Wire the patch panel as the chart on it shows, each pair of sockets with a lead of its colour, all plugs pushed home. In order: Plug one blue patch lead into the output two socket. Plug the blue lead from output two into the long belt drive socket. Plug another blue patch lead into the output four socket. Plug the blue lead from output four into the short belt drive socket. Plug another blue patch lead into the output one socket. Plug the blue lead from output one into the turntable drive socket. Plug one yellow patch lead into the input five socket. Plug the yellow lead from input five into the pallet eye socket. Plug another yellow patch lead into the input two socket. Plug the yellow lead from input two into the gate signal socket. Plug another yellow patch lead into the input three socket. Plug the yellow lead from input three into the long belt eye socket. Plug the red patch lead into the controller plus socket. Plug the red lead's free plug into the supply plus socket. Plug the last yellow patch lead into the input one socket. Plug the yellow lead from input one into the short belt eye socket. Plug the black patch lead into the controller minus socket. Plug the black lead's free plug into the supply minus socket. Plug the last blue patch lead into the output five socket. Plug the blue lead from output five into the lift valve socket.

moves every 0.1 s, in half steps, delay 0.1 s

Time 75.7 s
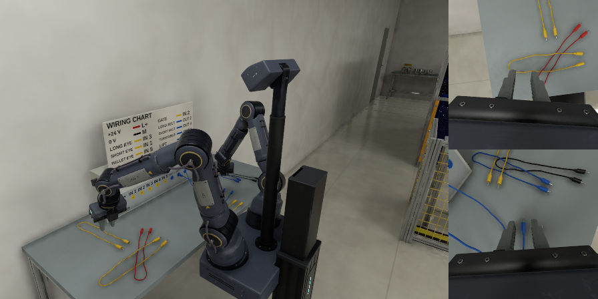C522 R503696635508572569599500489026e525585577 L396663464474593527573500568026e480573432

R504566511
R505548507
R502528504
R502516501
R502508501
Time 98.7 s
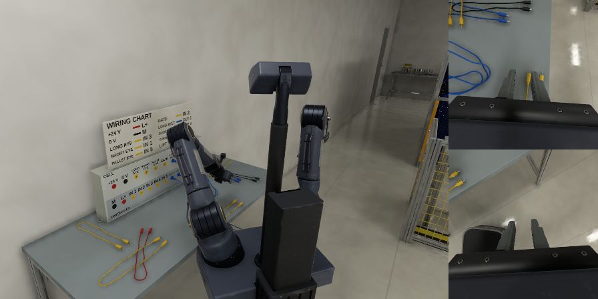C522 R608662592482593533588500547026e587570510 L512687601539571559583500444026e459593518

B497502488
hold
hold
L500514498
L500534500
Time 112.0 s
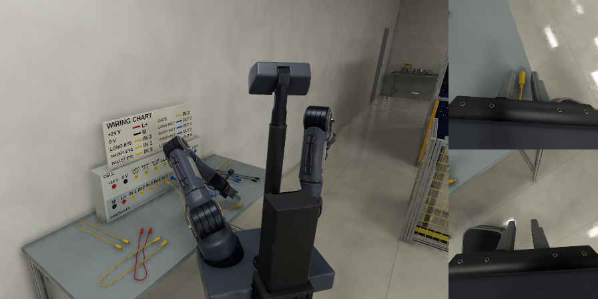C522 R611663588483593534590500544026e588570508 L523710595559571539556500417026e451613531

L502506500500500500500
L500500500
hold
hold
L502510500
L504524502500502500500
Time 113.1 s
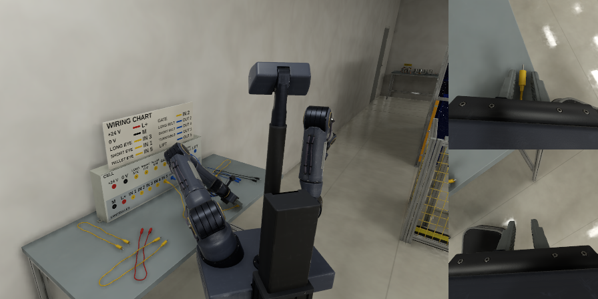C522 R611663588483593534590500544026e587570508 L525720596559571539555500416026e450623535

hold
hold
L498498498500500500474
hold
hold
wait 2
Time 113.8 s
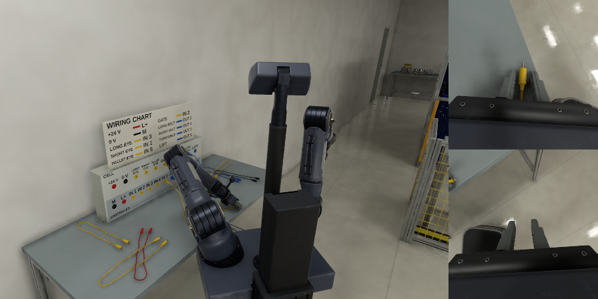C522 R611662588483593534590500544026e588570508 L525721596559571539555500416013e450624535

hold
hold
hold
L500480498
L496458498500498500500
L482440500500490500500
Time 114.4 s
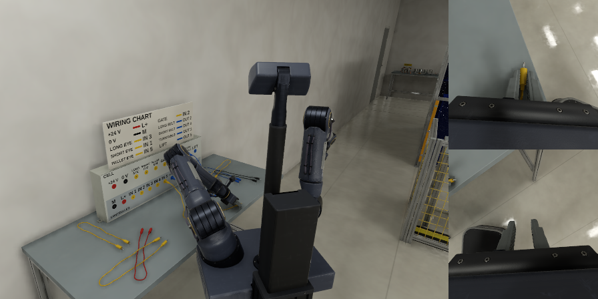C522 R611663588483593534590500544026e588570508 L524717597559571539555500417011e450620534

L464434502500478500500
L440442506500464500500
L420454510502452500500
L402462510502444500500
L396462510500440500500e474466456
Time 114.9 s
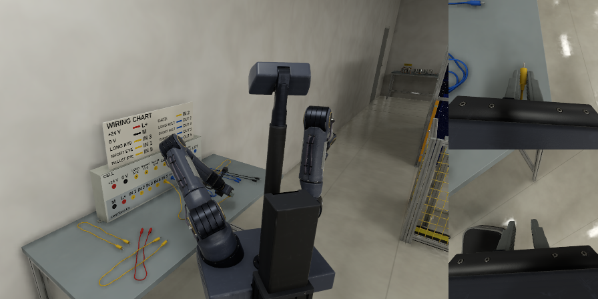C522 R611663588483593534590500544026e588570508 L508704599543571557580500440011e446607524

L392462510500436500500e484464458
L390466508500436500500e496464464
L392466506500436500500e506464470
L392468504500436500500
L388470504500434500500
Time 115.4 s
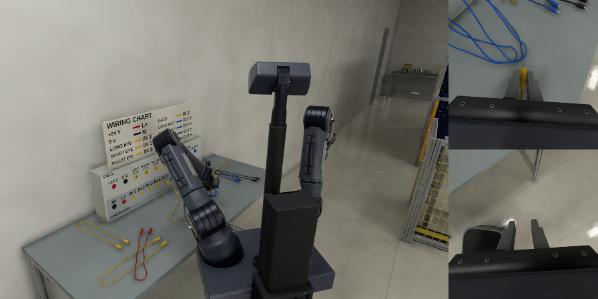C522 R611662588483593534590500544026e588570508 L480695601506571571600499493011e445598514

L390472504500436500500
L390472502500436502500
L392474500500436502500e512492498
L390476498500434500500
L390478498500436500500
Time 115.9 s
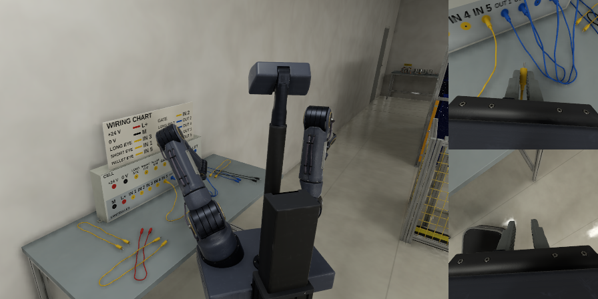C522 R611663588483593534590500544026e587570508 L451689601466571562587499549011e448594512

L390476504500440500500
L392474510500446502500
L400474518500460502500
L416476526500474500500
L436480526500486500500
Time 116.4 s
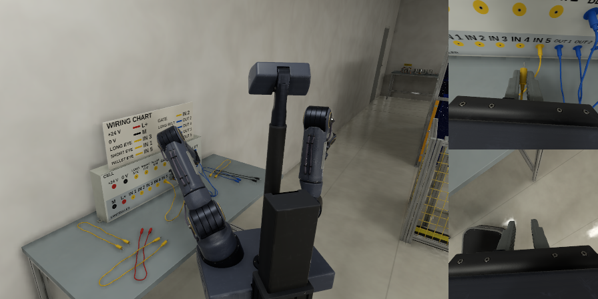C522 R611662588483593534590500544026e588570508 L425683605444571542560500580011e447598516

L462486520
L478490512
L488494506
L494496504
hold
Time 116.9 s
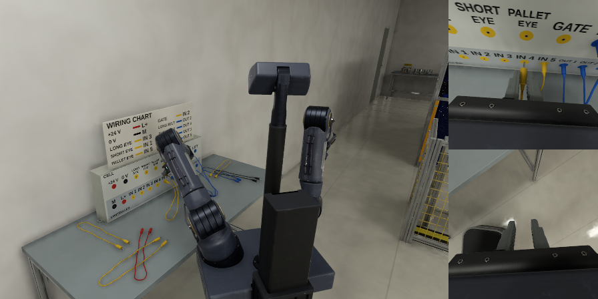C522 R611662588483593534590500544026e588570508 L418681609443571541558500581011e446600517

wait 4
L502500498
hold
hold
hold
L492488504
L484478510
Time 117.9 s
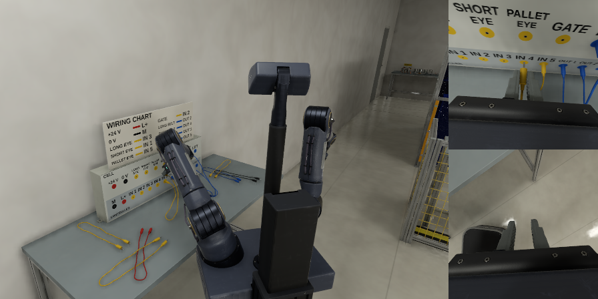C522 R611662588483593534590500544026e588570508 L419681609443571541559500581011e446600517

L476476514500498500500
L474480516
L474488516
L478492512
L484496510502500502500
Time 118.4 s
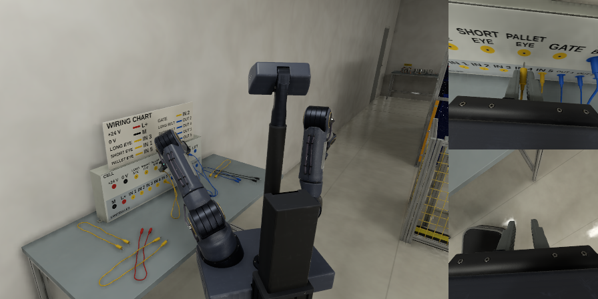C522 R611662588483593534590500544026e588570508 L413677613442571541558500582011e444602518

L486498508
L488498506
L488496506
L488496508
L486496510
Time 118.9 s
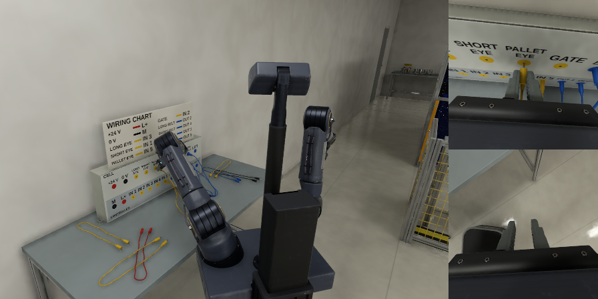C522 R611662588483593534590500544026e588570508 L409677616442570541558500582011e444604520

L484496510502500502500
L484496510504502504500
L482496512
L478496514506502504500
L484496510504500504500
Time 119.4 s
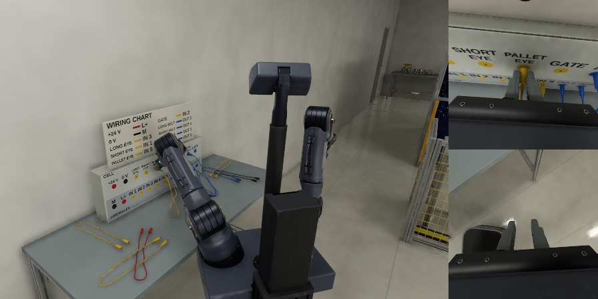C522 R611662588483593534590500544026e587570508 L407677617442570541558500582011e443606520

hold
hold
hold
hold
hold
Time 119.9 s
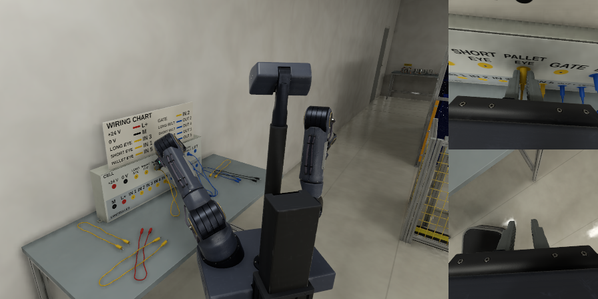C522 R611662588483593534590500544026e587570508 L407677617442570541558501582011e443606521

hold
hold
L490498506
L496498502504502504515
L498498500
hold
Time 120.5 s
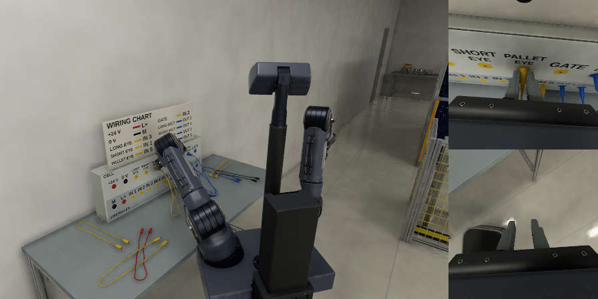C522 R611662588483593534590500544026e587570508 L407677617441570541558501582011e443606521

L496498500504500502500
hold
hold
L502494496
L512484492
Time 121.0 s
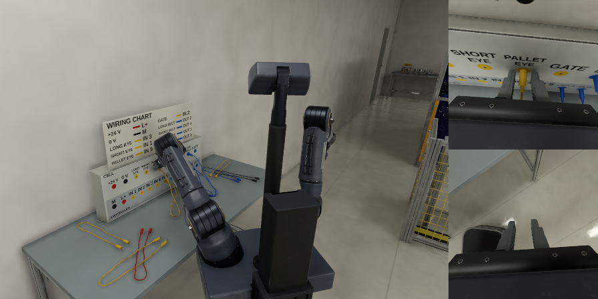C522 R611662588483593534590500544026e587570508 L407676617441568542558500582026e444605520

L524472484
L540462472
L550456460
L548468444500504500500
L538482430500510500500
